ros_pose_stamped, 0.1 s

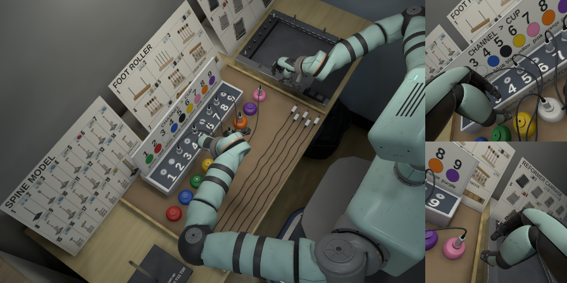R 475 -294 137, 21 12 -97, 93 -34 16, 12, tips 13 22 104, 13 57 105, 6 37 62. L 518 58 137, 5 -13 -99, -99 -11 -4, 13, tips 13 -22 105, 13 -57 105, 5 -36 62. Base. Camera 161 461 1273, 29 -34 -90, -83 -56 -5
right_pose: {position: {x: 0.4750, y: -0.2945, z: 0.1370}, orientation: {x: 0.809, y: 0.575, z: 0.122, w: 0.014}}
right_gripper: {position: 0.0121}
right_thumb: {thumb_x: 0.0132, thumb_y: 0.0222, thumb_z: 0.1042}
right_index: {index_x: 0.0131, index_y: 0.0567, index_z: 0.1053}
right_middle: {middle_x: 0.0056, middle_y: 0.0369, middle_z: 0.0617}
left_pose: {position: {x: 0.5181, y: 0.0579, z: 0.1368}, orientation: {x: 0.743, y: -0.666, z: 0.062, w: 0.028}}
left_gripper: {position: 0.0126}
left_thumb: {thumb_x: 0.0126, thumb_y: -0.0216, thumb_z: 0.1048}
left_index: {index_x: 0.0129, index_y: -0.0572, index_z: 0.1052}
left_middle: {middle_x: 0.0048, middle_y: -0.0363, middle_z: 0.0618}
base: {forward: 0.0000, left: 0.0000, turn_left: 0.000}

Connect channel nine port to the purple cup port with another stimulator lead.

right_pose: {position: {x: 0.4543, y: -0.2902, z: 0.1320}, orientation: {x: 0.796, y: 0.600, z: 0.057, w: 0.053}}
right_gripper: {position: 0.0122}
right_thumb: {thumb_x: 0.0133, thumb_y: 0.0221, thumb_z: 0.1041}
right_index: {index_x: 0.0129, index_y: 0.0570, index_z: 0.1050}
right_middle: {middle_x: 0.0055, middle_y: 0.0370, middle_z: 0.0619}
left_pose: {position: {x: 0.4905, y: 0.0953, z: 0.1280}, orientation: {x: 0.738, y: -0.675, z: 0.004, w: -0.017}}
left_gripper: {position: 0.0130}
left_thumb: {thumb_x: 0.0127, thumb_y: -0.0218, thumb_z: 0.1040}
left_index: {index_x: 0.0123, index_y: -0.0567, index_z: 0.1052}
left_middle: {middle_x: 0.0047, middle_y: -0.0364, middle_z: 0.0620}
base: {forward: -0.0001, left: 0.0000, turn_left: 0.000}
